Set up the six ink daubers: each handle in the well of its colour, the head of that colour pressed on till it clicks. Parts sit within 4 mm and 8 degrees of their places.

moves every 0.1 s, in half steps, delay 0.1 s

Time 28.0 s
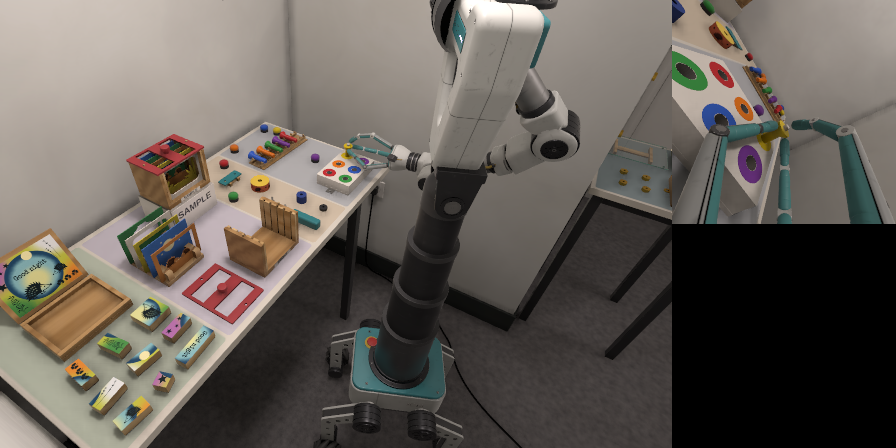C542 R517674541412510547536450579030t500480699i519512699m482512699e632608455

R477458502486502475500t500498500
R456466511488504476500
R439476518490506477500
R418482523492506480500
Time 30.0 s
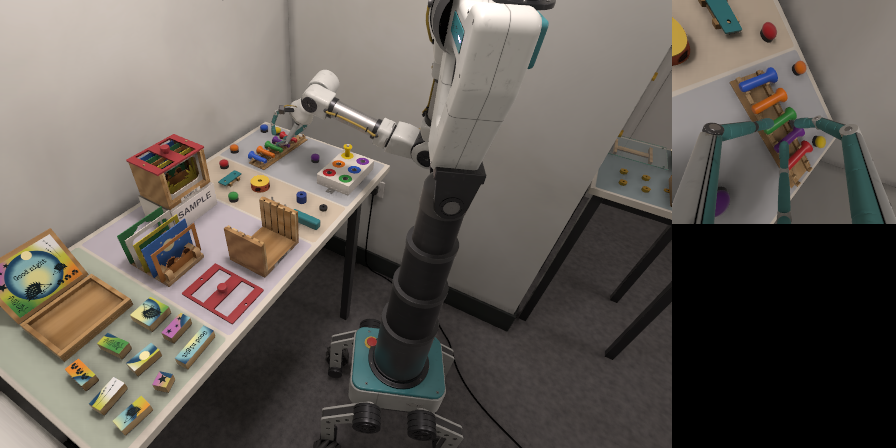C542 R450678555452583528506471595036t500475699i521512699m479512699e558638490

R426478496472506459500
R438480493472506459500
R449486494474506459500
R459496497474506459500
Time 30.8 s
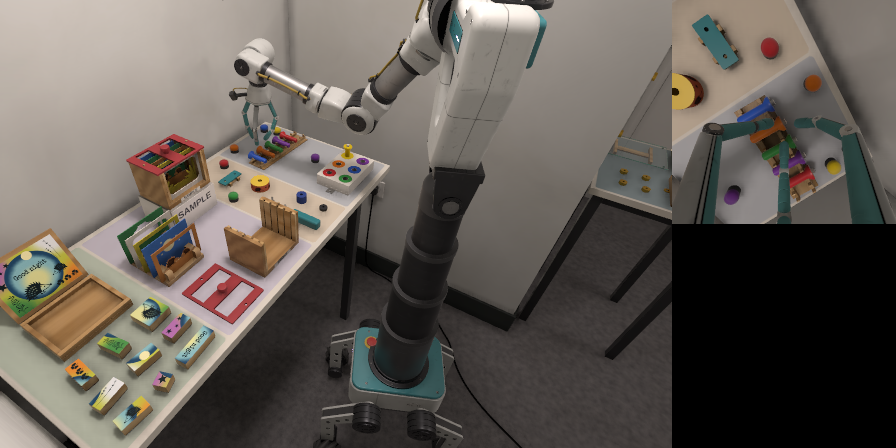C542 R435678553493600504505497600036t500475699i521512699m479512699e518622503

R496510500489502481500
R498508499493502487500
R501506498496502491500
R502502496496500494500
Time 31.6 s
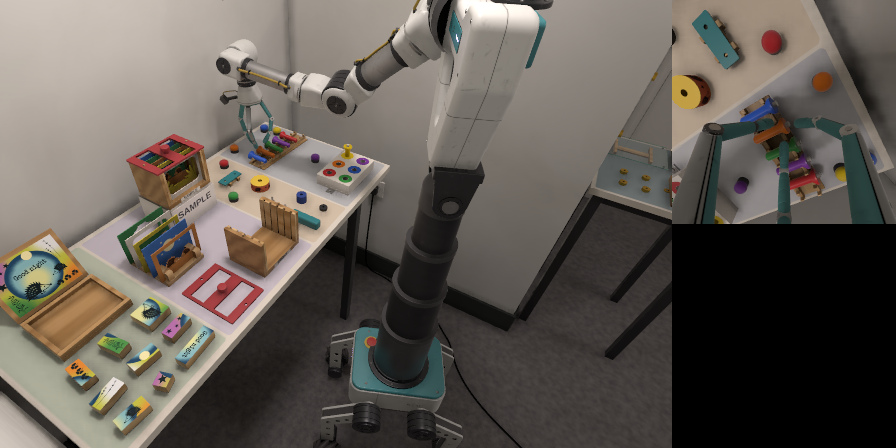C542 R435681553508600495506505600036t500475699i521512699m479512699e506613506

hold
hold
R504496497
R506494496
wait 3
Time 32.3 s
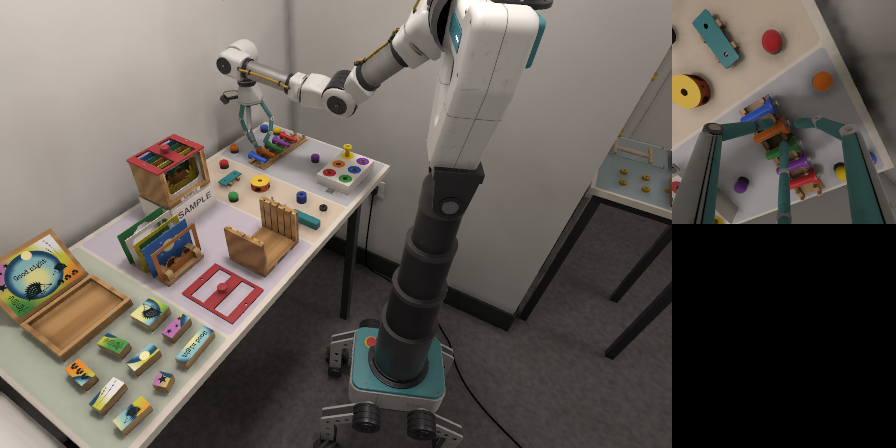C542 R435681553508600495506505600036t500475699i521512699m479512699e507613506

hold
R503502499
R504510502
R504518502
R504522500
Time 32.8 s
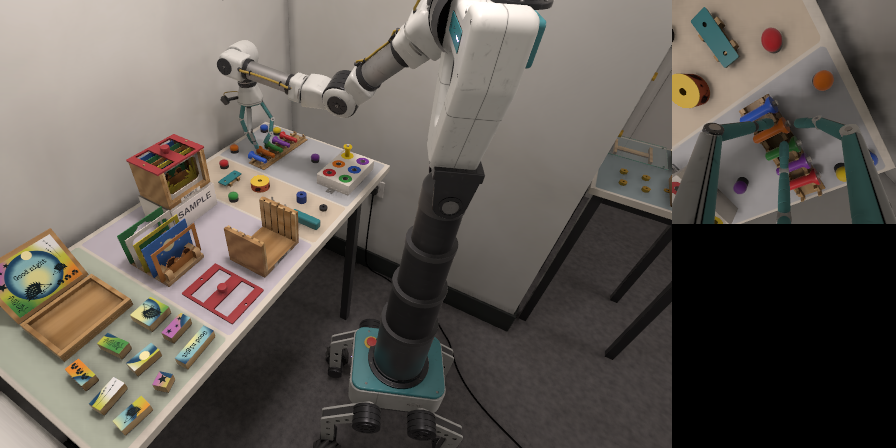C542 R435683553508600495506505600036t500475699i521512699m479512699e507613506

R503524499
R502524496500500500500
R502520496
R502514496
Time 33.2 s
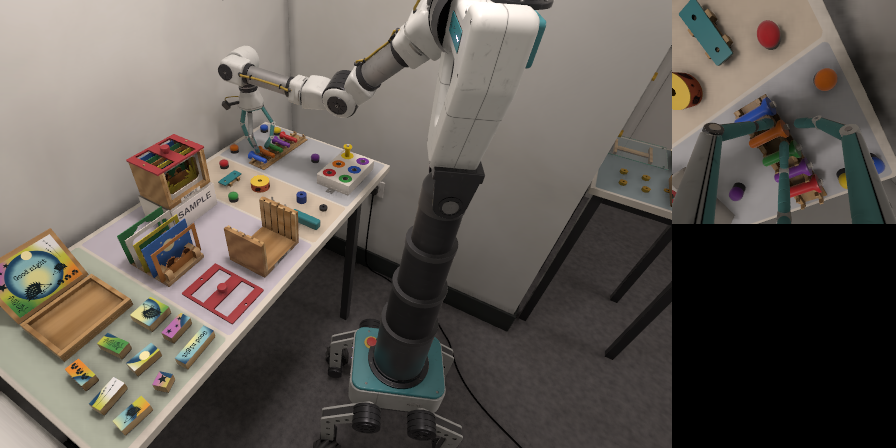C542 R435687553508599494506505600036t500475699i521512699m479512699e506613506

hold
hold
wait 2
Rt500504500i496498500m504497500
hold
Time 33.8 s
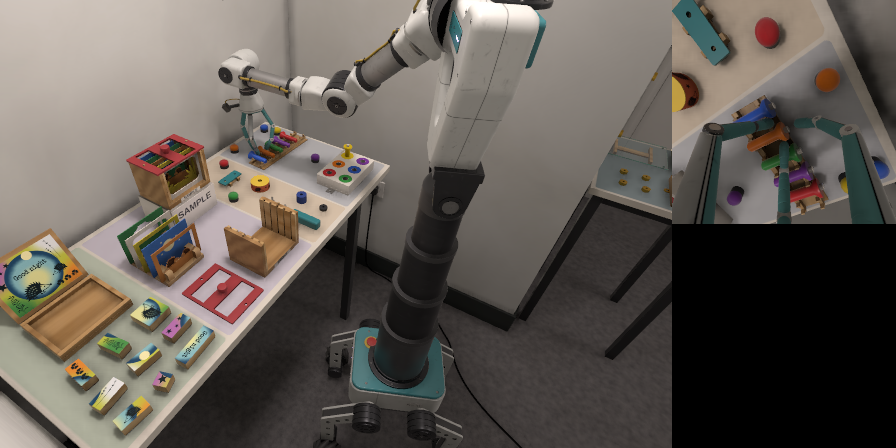C542 R435688553508599494506505600036t500475699i521512699m479512699e506613506

Ri496498500
Rt500504500i496498500m504498500
Ri496498500m504498500
Rt500504500i496497500m499500500
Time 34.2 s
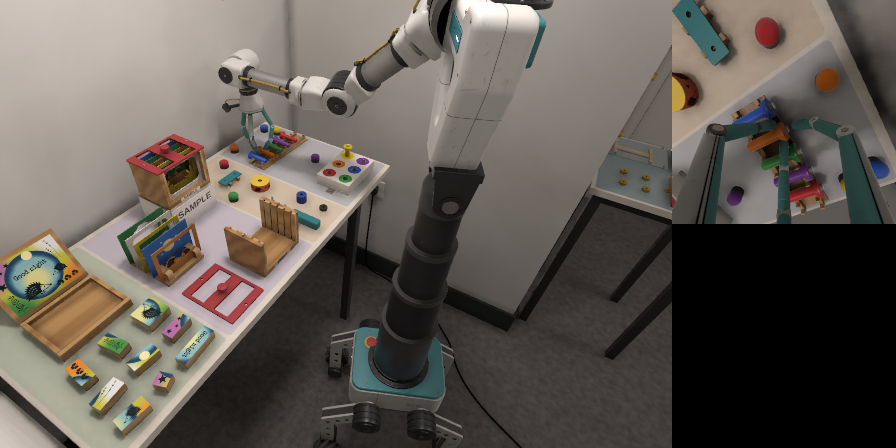C542 R435688553508599494506505600025t500481699i516510699m484510699e506613506

Rt500498500i496497500m498500500
Rt500502500i497498499m504497499
Rt500510497i489493496m516491495
Rt500516495i483490492m520488492
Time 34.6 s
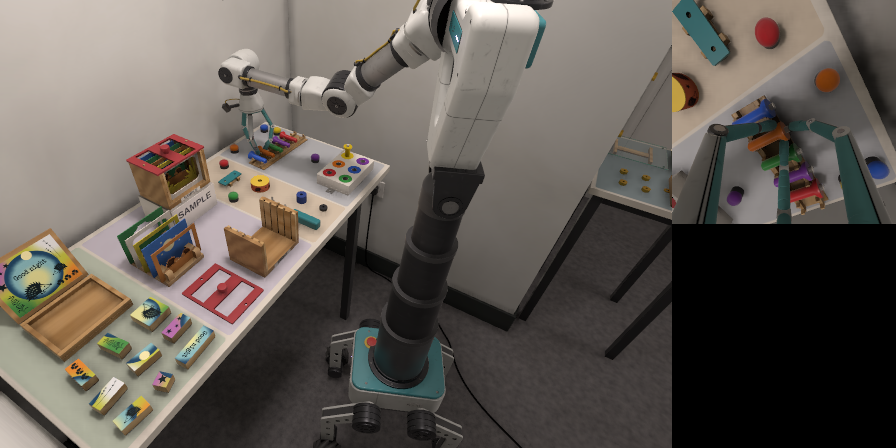C542 R435688553508599494506505600022t500481699i513508699m485509699e506613506

R502496496501500503500m518489493
R504492497504500506500
R505486496507500513500t500513496
R508480493512498520500e555540494
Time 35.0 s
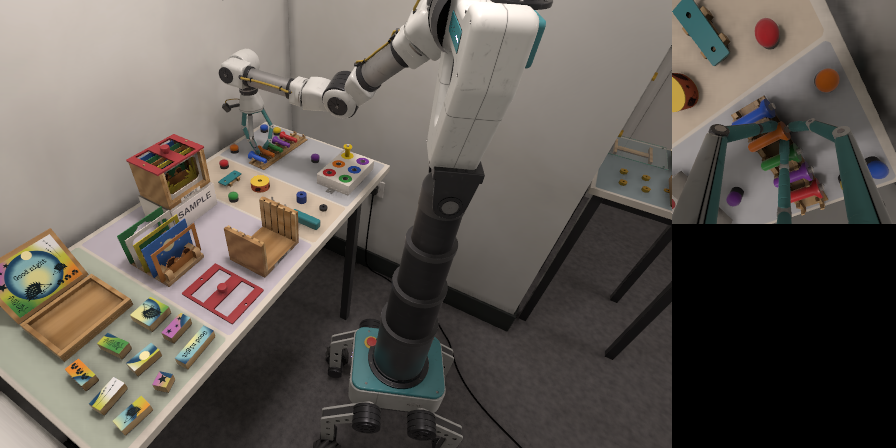C542 R435688553507600495506505600019t500483699i512507699m486509699e507614506

R511476492516498526500
R516474490518498531500
R521474490520500535500
R525476486523500539500
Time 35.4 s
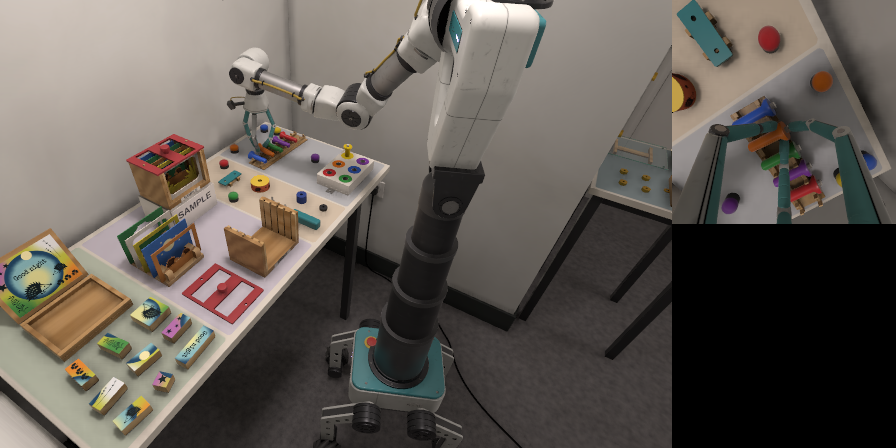C542 R436685553492600504505497600019t500483699i512507699m486508699e522625502

R534480482524500541500
R543484477524500541500
R556490475523500543500
R567496471523500543500
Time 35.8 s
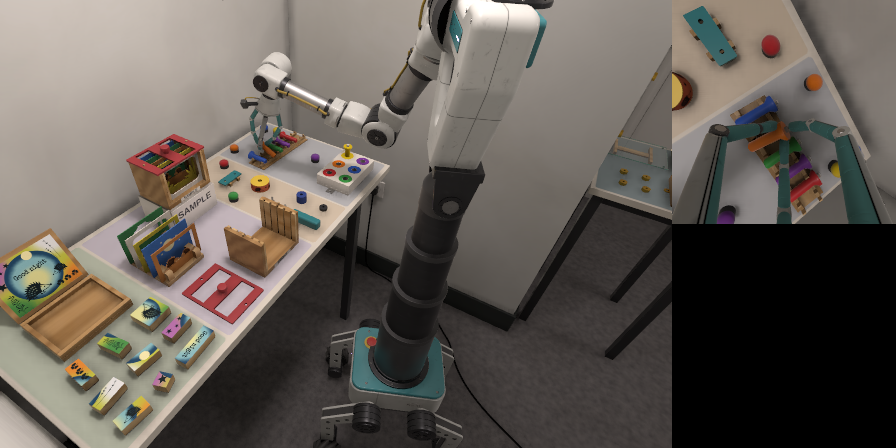C542 R439682551470594516507485599019t500483699i512507699m486508699e542635494

R580498467525498544500
R588494464525496542500m518490493e670520419
R593486464525494540500t500514495i482490492m519489492e670506419
R592482466525494540500t500513496i484490493m518490493e660492420
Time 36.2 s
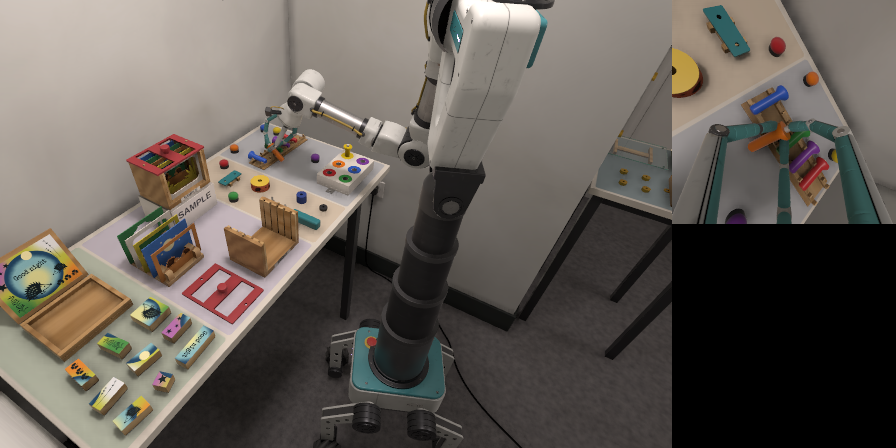C542 R450681547448581527511475596019t500483699i512507699m486509699e569639481

R590478470524494537500
R589476471525494535500t500515495i481489492m520489492
R586474472524492532500t500512496i483490493m518490493
R584474471522492532500
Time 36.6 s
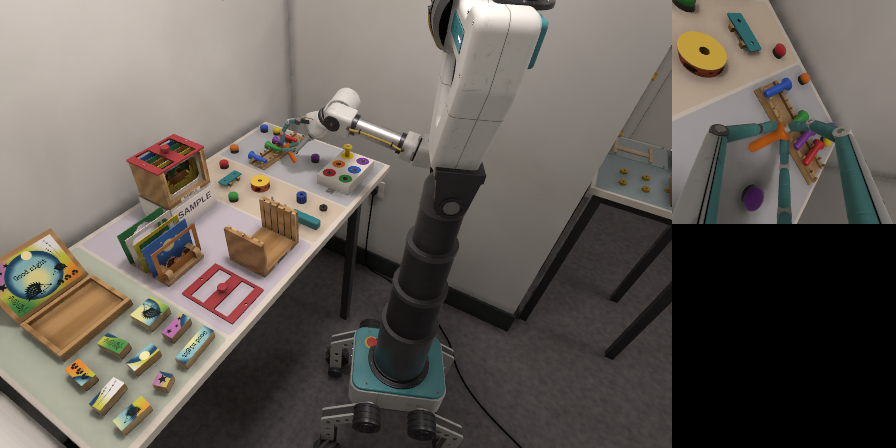C542 R464677543432565535513465593019t500483698i512507699m486509699e592635467

R586472472521494529500
R586472472521496529500
R587472471519498528500
R588470469518498530500
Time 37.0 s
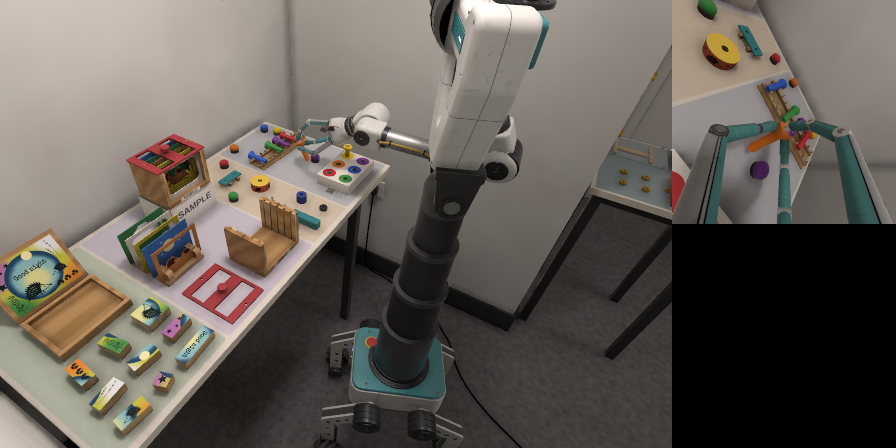C542 R477672539422549539517457588019t500483699i512507699m486509699e609627456

R592468466517500529500
R594468465515502528500
R594468465513504527500
R587472466513504527500
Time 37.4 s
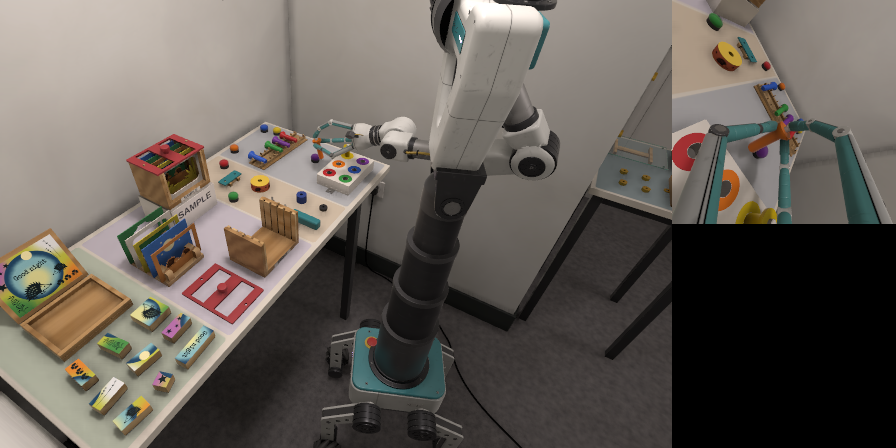C542 R491666534415532543524452584019t500483699i512507699m486509699e623616447

R575482471513504527500
R561494477513502527500
R545502483514502525500
R529508488511500522500
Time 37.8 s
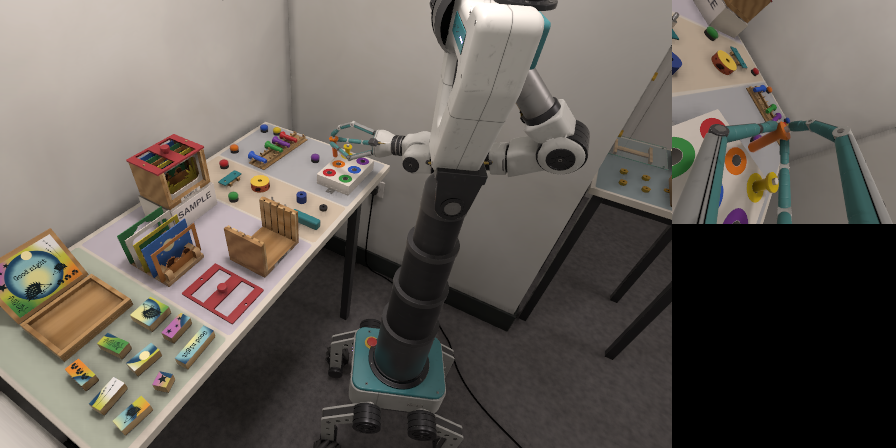C542 R503662530413517546533451580019t500483699i512507699m486509699e629609443

R515510492510500516500
R507510495507500513500
R502508496
R499506497504500505500
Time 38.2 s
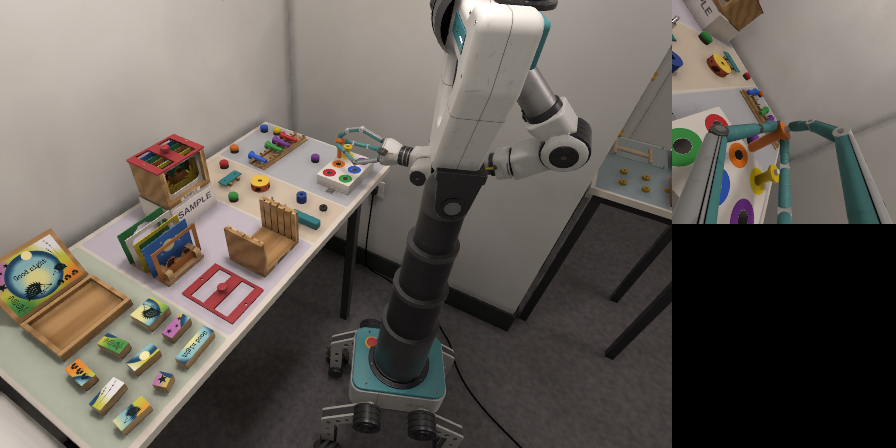C542 R507663529412506547538450578019t500483699i512507699m486509699e628610445

Rt501512496i483491493
R498502499502500501500
hold
hold
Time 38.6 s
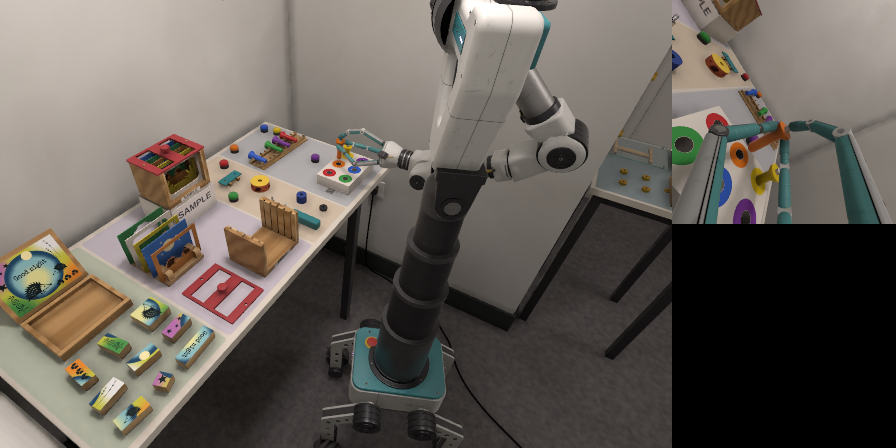C542 R507664529412504547539449577019t500483698i512507699m486509699e628610445

hold
hold
hold
R494498499
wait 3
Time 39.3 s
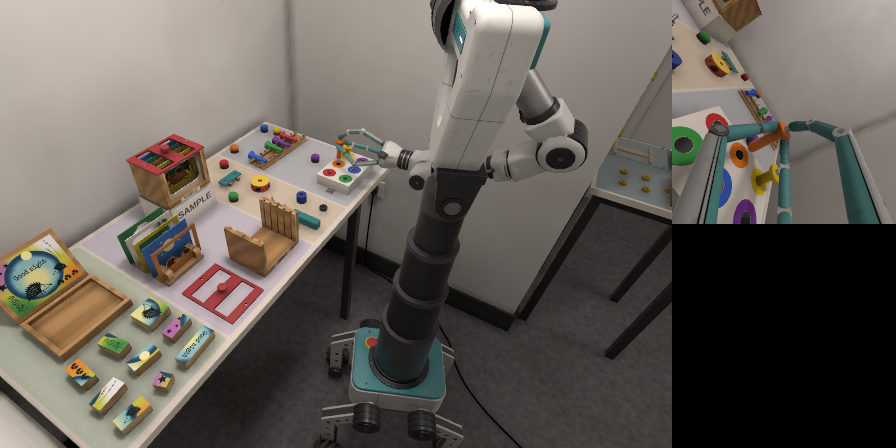C542 R506664529412504547539450577019t500483698i512507699m486509699e628610445

hold
R498500499498500499500
R496502503496500498500
R495506504495500497500
R498508504
R497512501
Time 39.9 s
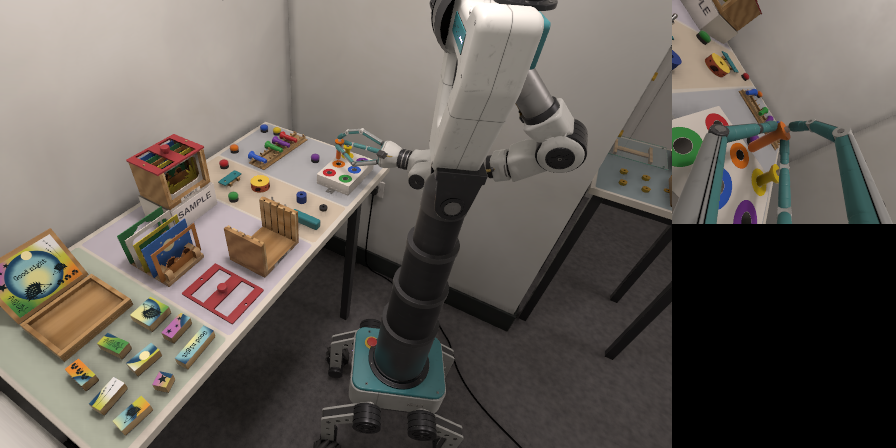C542 R506664530412505547538451578019t500483698i512507699m486509699e628611446

R498514499t501512497i482491493m517490493
R498514499
R498514499
R498514499501500498500t501512496
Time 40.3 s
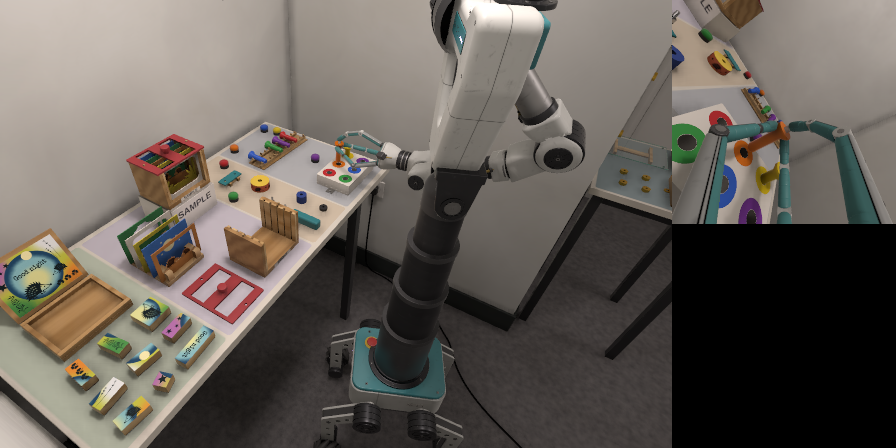C542 R506667530412506547538451578019t500483699i512507699m486509699e627612447

R499514497
R499512497
R499512497
R498514499
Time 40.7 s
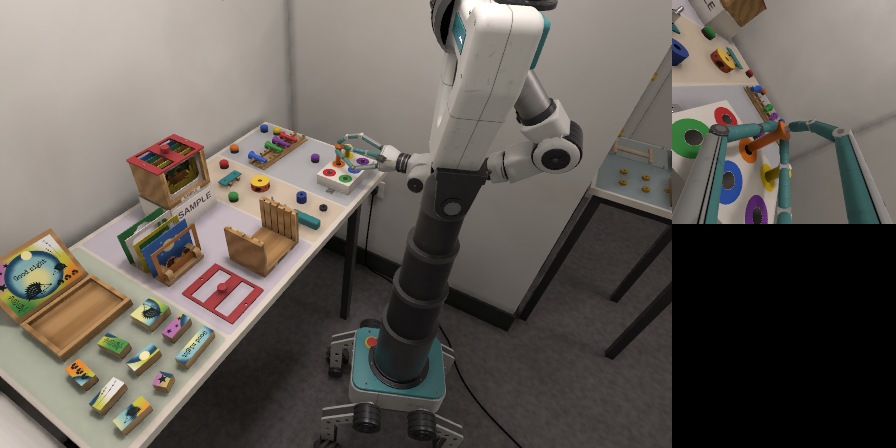C542 R506669530412506547538451578019t500483699i512508699m486509699e626612447

R496514498
R496514498
R496512498
R498514499
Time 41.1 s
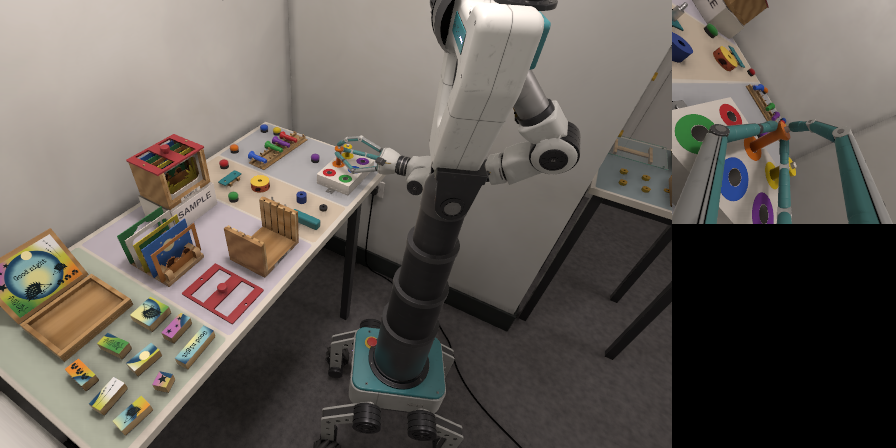C542 R506672530412506547538451578019t500483699i512508699m486509699e625613448

R498514499
R499514497
R499514497
R499514497
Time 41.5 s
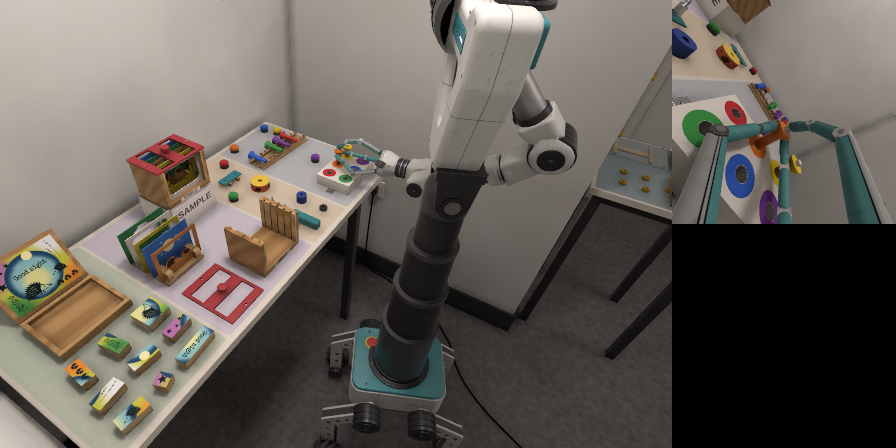C542 R506674530412506547538451578019t500483699i512508699m486509699e625614448

R498514499
R496510498
R496506498
hold
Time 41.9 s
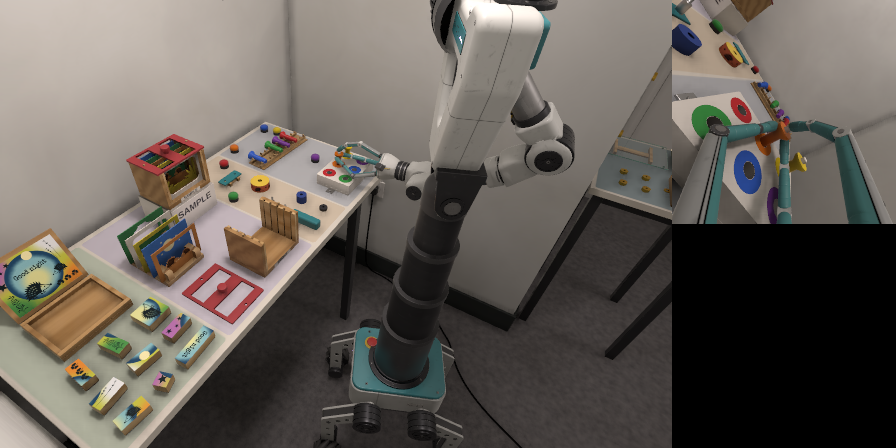C542 R506676530412506547538451578019t500483699i512508699m486509699e624615449

R498500499t501512496i482489492m518491493
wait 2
R499498497t501510497i484491494m515492494
Rt500504499i493496498m506497498
R502498496t500499500i501500500m499500500
R505496494t500499500i501501500m499501500
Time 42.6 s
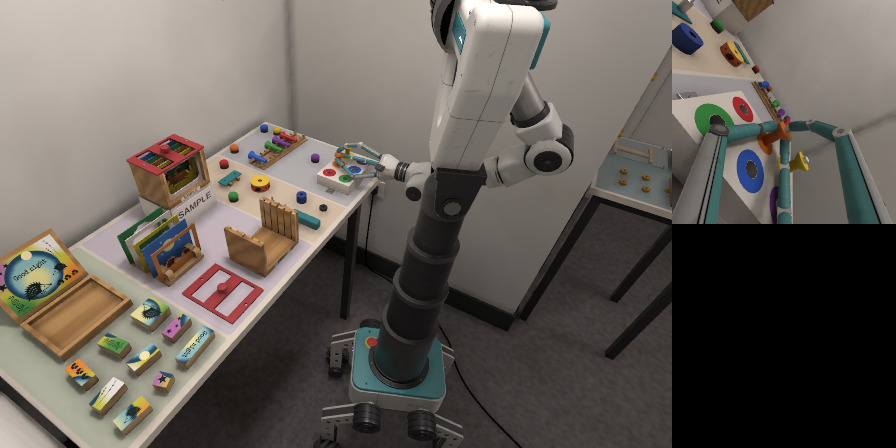C542 R506677530412506547538451578021t500482699i513508699m485509699e624615449

R514486489497500496500t500498500i501501500m499501500
R524474483494500490500t500498500i501501500m499501500
R526462484489502481500t500496500i504502500m496502500
R520456488486502475500t500495500i506503500m495502500
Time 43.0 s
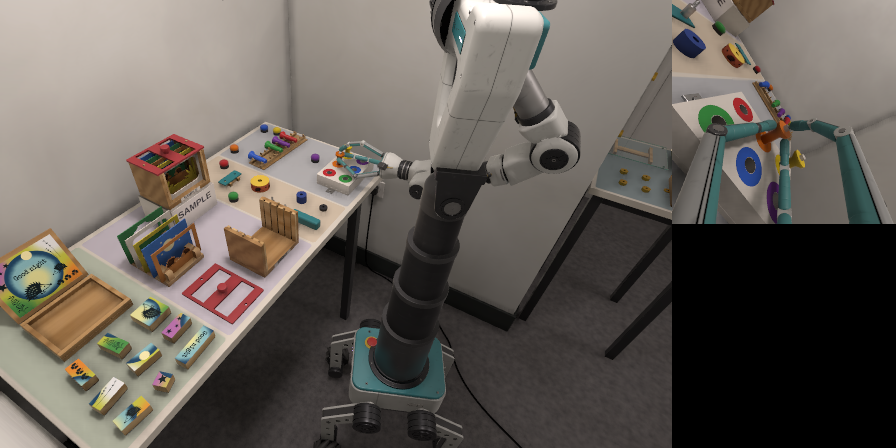C542 R509674528412511547536451580026t500479699i515509699m483511699e628611446

R505456496485502472500i506503500
R492462503483502471500t500499500
R474468516484502474500
R457474527486502475500t500500501
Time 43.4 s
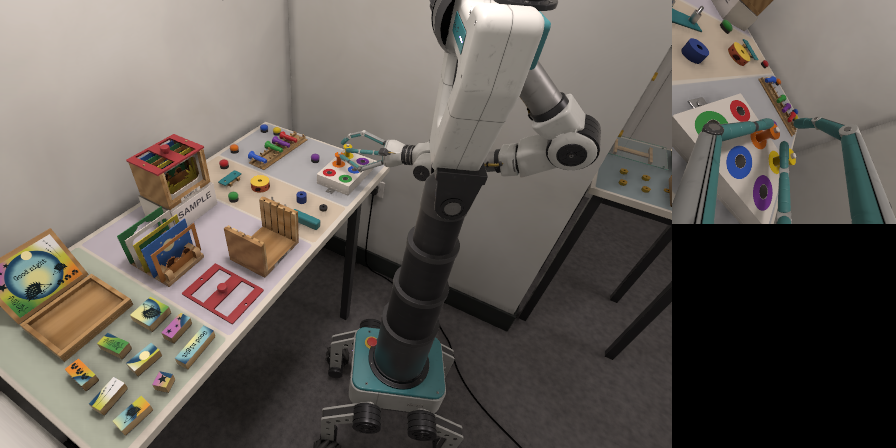C542 R510669528416529546529453583036t500476699i521512699m479512699e631606441

R436480541489504478500
R418488555490504479500
R400496568490506479500e414592557
R387502579490506479500
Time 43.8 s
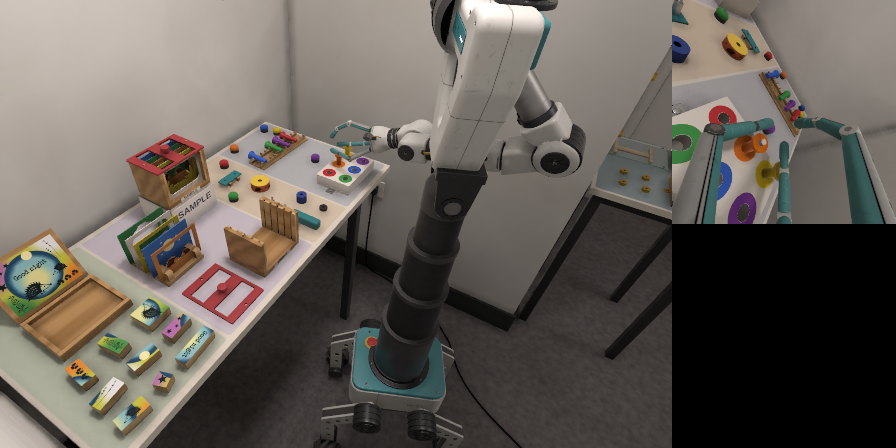C542 R498668536421541545525455586036t500475700i521512699m479512699e622616445

R383510588491508478500
R382514594490508475500
R387520597489510469500
R392522602486510466500
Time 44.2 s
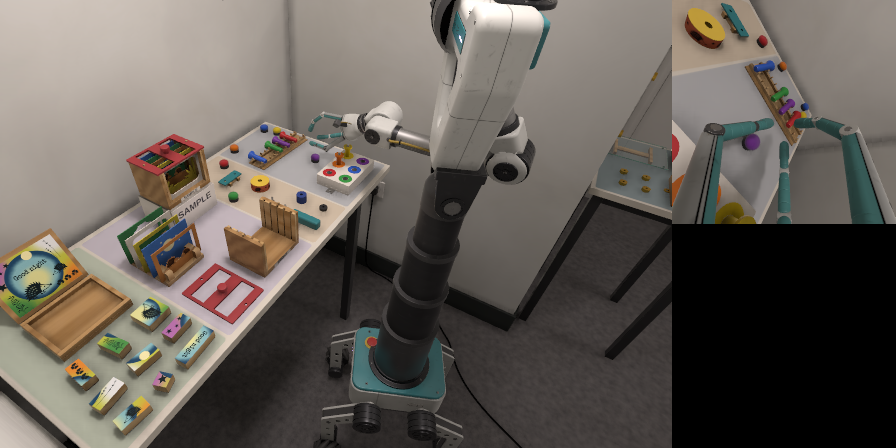C542 R480671551429554545523457587036t500475700i521512699m479512699e602631461

R398524603485512463500
R402524603483512460500e344530647
R411518594479510458500e345508648
R421508583475506458500e352490649
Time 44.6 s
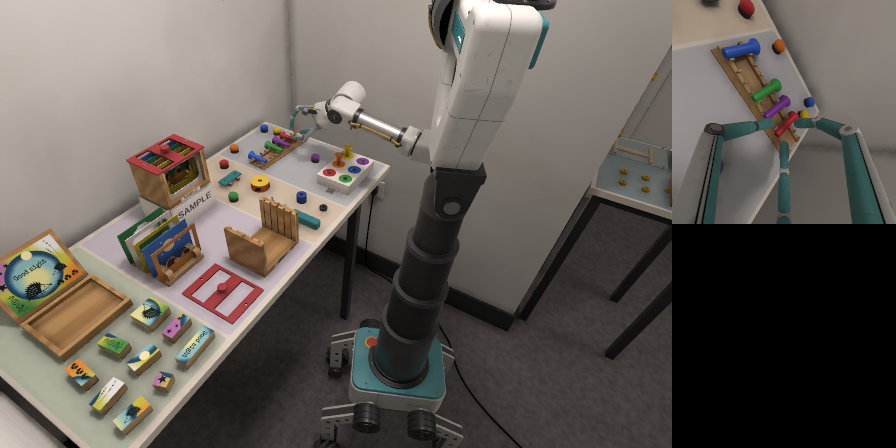C542 R464677567445571543520461590036t500475700i521512699m479512699e577638482

R436496568472504459500e360474637
R448488552469500459500
R460480538466498460500
R470476527464496461500
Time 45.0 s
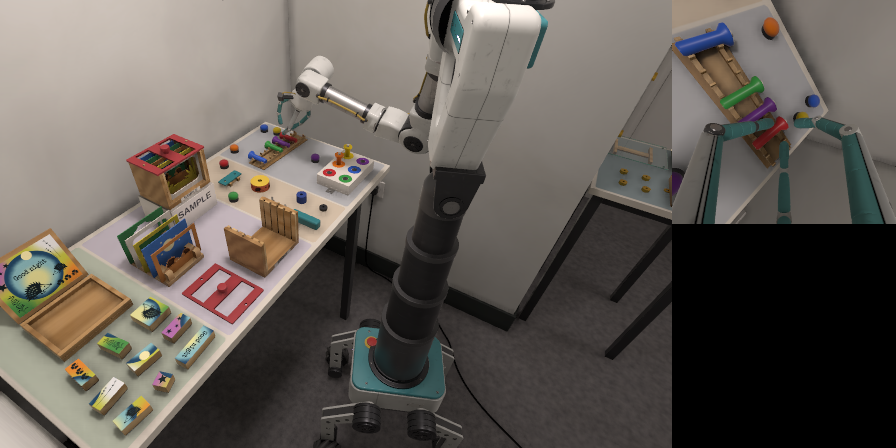C542 R456678577464588531513472595036t500475700i521512699m479512699e555633502

R477478519464498461500
R480484517466498462500
R483494511468498461500
R486502511470498462500
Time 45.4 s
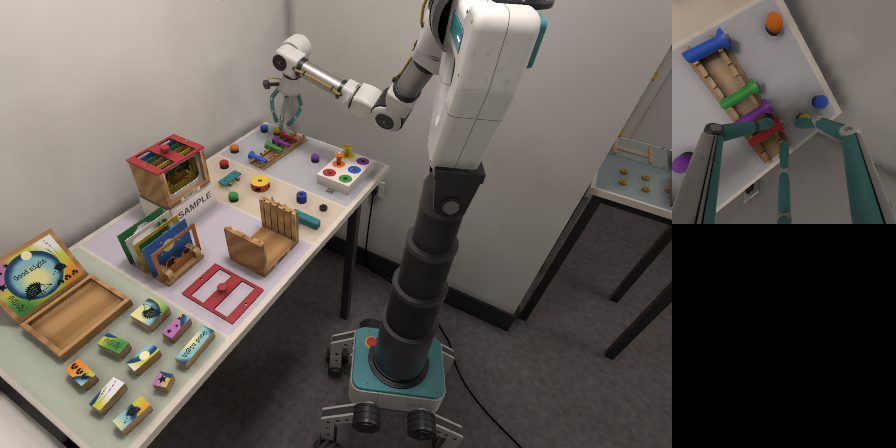C542 R453677579481597514508487599036t500475700i521512699m479512699e541626513

R489508508473500466500
R493512505477500470500
R495512502482500477500
R497510501489500483500
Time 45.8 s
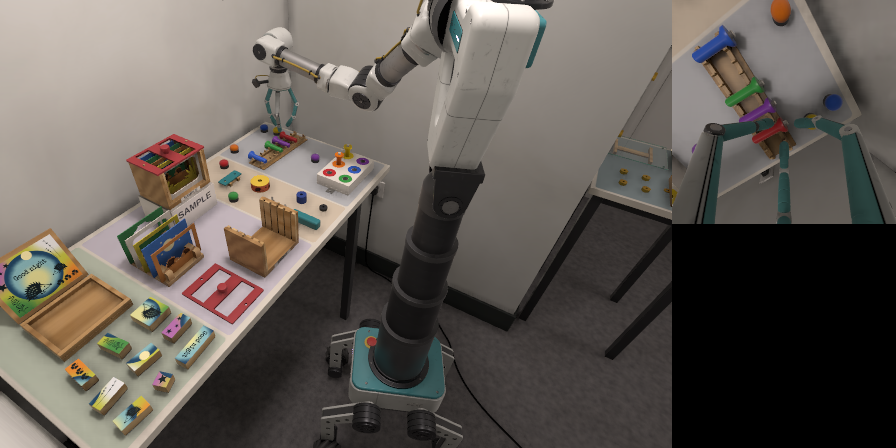C542 R452679579502600498506502600036t500475700i521512699m479512699e522613521

R500508500493500487500
R501506498496500491500
hold
R502500496499500497500
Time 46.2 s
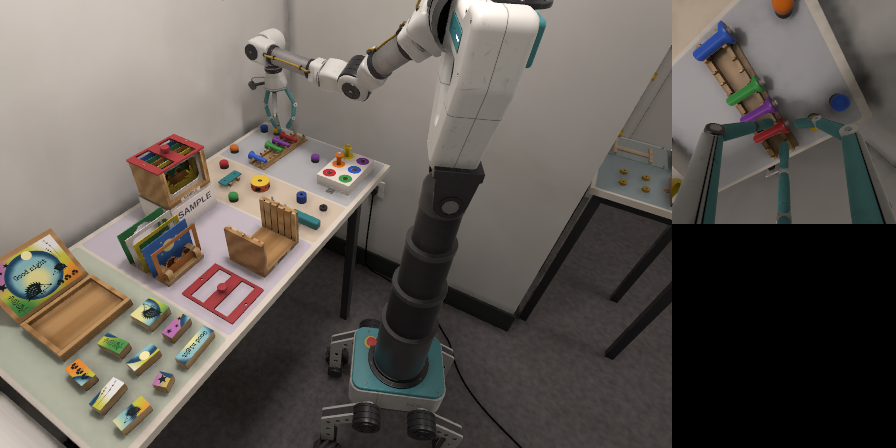C542 R452681579508600494506505600036t500475700i521512699m479512699e516608522

hold
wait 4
R504496497
R506494496
hold
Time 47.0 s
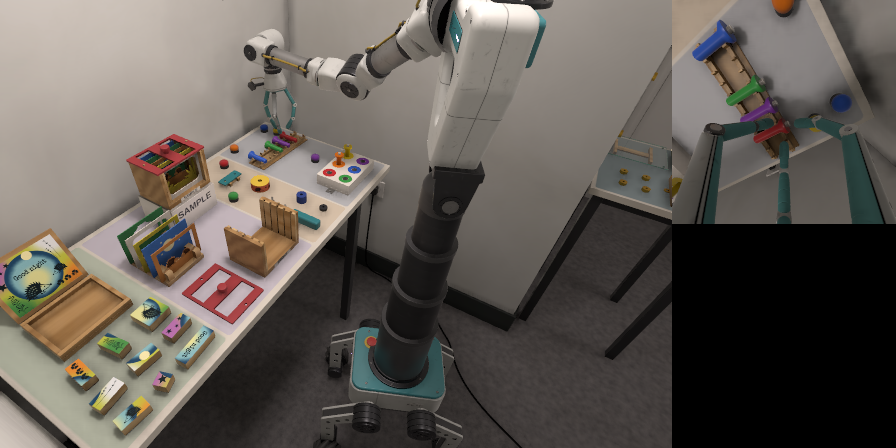C542 R452681579509599494506505600036t500475700i521512699m479512699e516608522

hold
R505496496
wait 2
R501504498
R499510502
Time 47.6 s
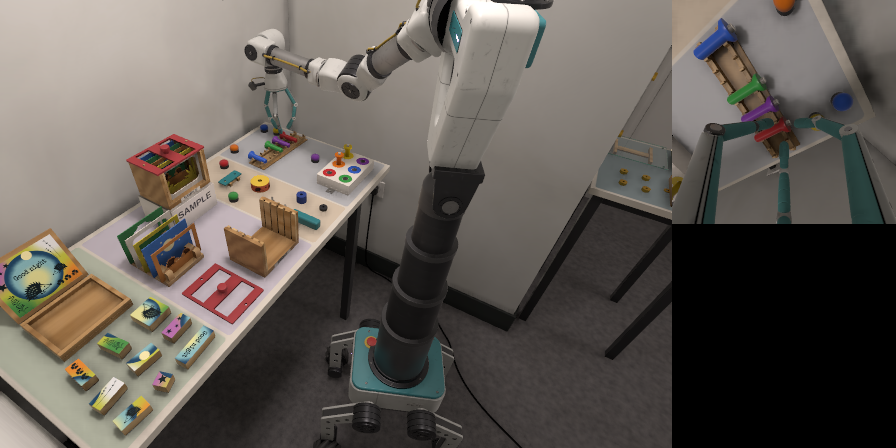C542 R453681579509599494506505600036t500475700i521512699m479512699e516609522

R499518502
R500522500
R504524497
R504524497500500500500
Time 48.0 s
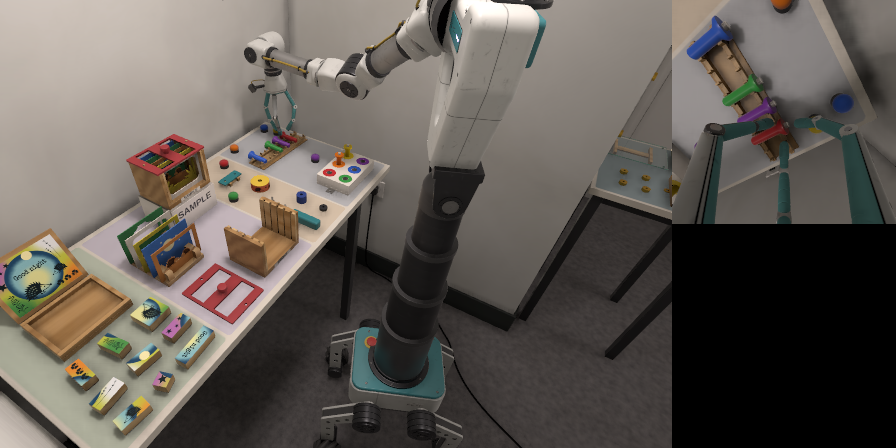C542 R452684580509599494506505600036t500475700i521512699m479512699e515608522

R504520497
R502514496
hold
hold
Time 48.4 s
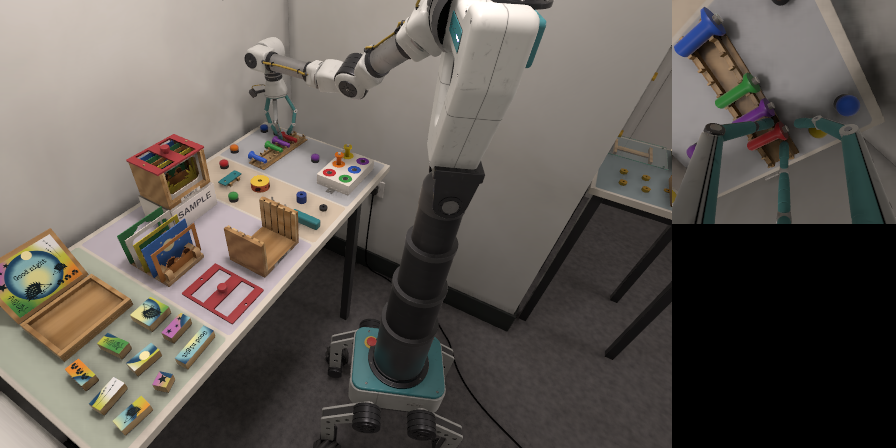C542 R452688580509599494506506600036t500475700i521512699m479512699e514607522

R502498496
hold
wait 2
Rt500506500i496498500m504497500
hold
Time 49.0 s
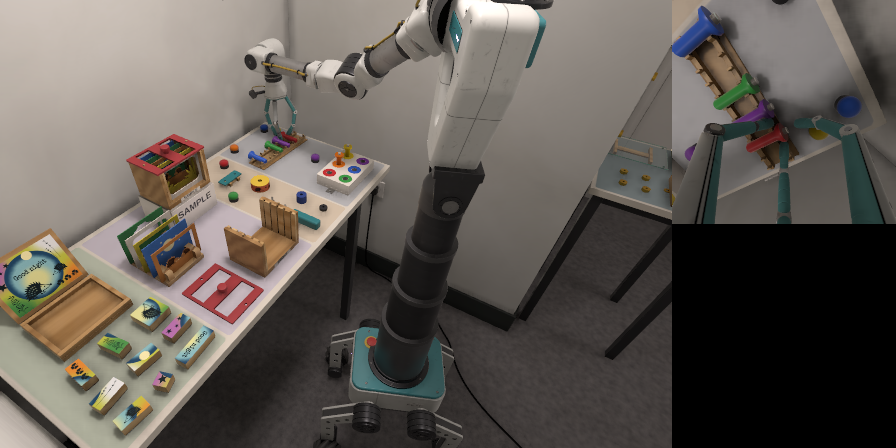C542 R452688580509599494506505600034t500477700i520512699m480512699e514607522

Rt500506500i496498500
Rt500506500i496497500m504498500
Rt500506499m504498500
Rt500501499i496497500m501500500
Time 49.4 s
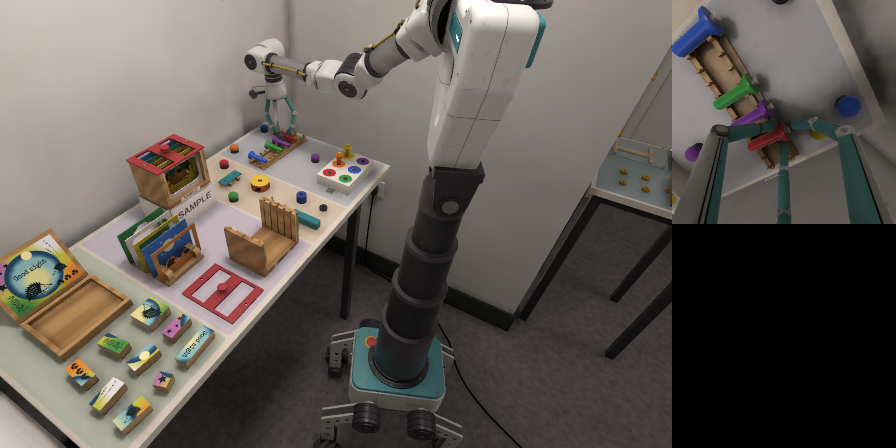C542 R452688580509599494506505600022t500484700i515509699m484509700e514607522

Ri496498500m499500500
Rt500509498i492495497m509494497
Rt500516495i485492494m518489493
Ri486492494m517491494
